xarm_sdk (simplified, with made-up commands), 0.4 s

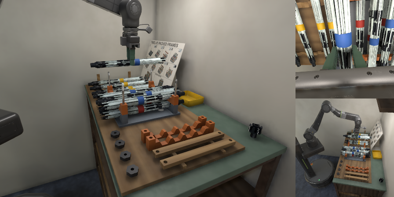R 570 -363 211, 6 6 -100, -69 -71 -9, 31. Base. Camera -151 -734 343, 87 34 -37, 37 -93 1
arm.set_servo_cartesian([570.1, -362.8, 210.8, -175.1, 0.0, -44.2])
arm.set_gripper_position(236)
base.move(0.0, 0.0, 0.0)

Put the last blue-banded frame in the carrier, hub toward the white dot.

arm.set_servo_cartesian([537.7, -396.2, 168.4, -175.3, -0.1, -44.3])
arm.set_gripper_position(0)
